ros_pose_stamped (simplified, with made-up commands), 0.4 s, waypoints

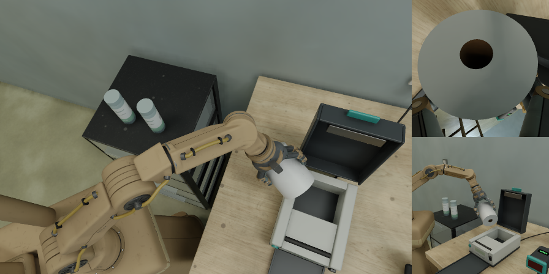R 551 -32 1078, 39 -27 -88, 92 11 37, 80, tips 0 -48 123, 10 47 124, -10 45 124. Camera 368 -162 1733, 7 41 -91, 90 -41 -12
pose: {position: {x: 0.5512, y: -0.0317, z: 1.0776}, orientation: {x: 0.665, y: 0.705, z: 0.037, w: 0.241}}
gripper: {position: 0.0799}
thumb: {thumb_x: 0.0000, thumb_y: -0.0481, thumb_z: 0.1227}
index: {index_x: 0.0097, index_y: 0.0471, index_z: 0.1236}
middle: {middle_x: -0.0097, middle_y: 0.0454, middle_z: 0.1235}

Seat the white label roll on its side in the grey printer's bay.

pose: {position: {x: 0.5944, y: -0.0963, z: 1.0671}, orientation: {x: 0.486, y: 0.806, z: -0.051, w: 0.333}}
gripper: {position: 0.0652}
thumb: {thumb_x: 0.0000, thumb_y: -0.0196, thumb_z: 0.1208}
index: {index_x: 0.0097, index_y: 0.0251, index_z: 0.1233}
middle: {middle_x: -0.0097, middle_y: 0.0235, middle_z: 0.1226}
